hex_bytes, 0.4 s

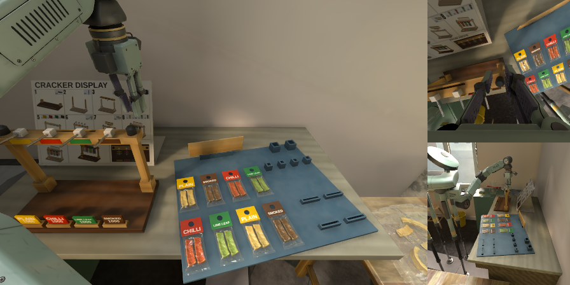R -205 196 428, -1 99 11, 97 4 -24, 25. Base. Head -20 36. Camera 494, 0 59 81, 100 0 0

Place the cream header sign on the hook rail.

AADA8A971823724B88CAF800800800800800
